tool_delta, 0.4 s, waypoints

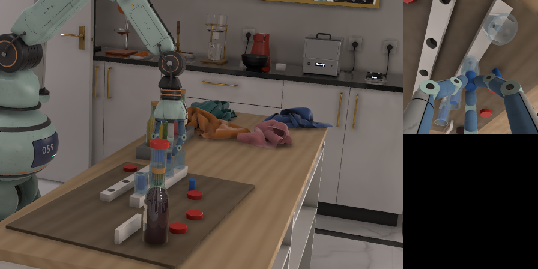R -66 492 1689, 1 99 -15, 91 -7 -41, 13, tips 0 -14 146, 12 7 146, -13 8 145. Base. Camera 604, 2 25 97, 100 -6 0

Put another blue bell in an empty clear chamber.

R501500506500500500487t500514493i483490489m517490490 B500500500
